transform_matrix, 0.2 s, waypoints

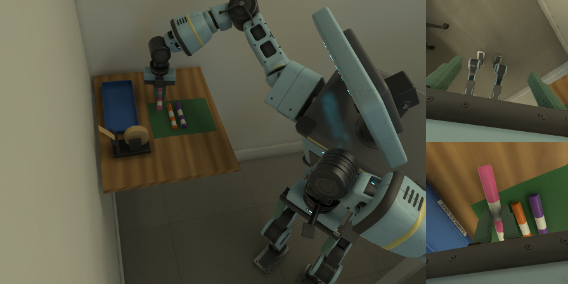R 177 -723 48, 0 -1 -100, -70 71 -1, 16. L 432 -7 267, 0 0 -100, 0 -100 0, 110. Base. Camera 891 35 963, -55 -37 -74, -64 76 10
right matrix: -0.711 -0.703 0.003 0.177 -0.703 0.711 -0.011 -0.723 0.006 -0.010 -1.000 0.048; gripper: 0.016
left matrix: 1.000 0.002 -0.001 0.432 0.002 -1.000 0.000 -0.007 -0.001 0.000 -1.000 0.267; gripper: 0.110
base: 0.000 0.000 0.000

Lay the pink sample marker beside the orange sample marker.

right matrix: -0.641 -0.768 -0.002 0.205 -0.768 0.641 -0.004 -0.683 0.005 -0.001 -1.000 0.043; gripper: 0.012
left matrix: 1.000 0.002 0.000 0.432 0.002 -1.000 0.000 -0.007 0.000 0.000 -1.000 0.267
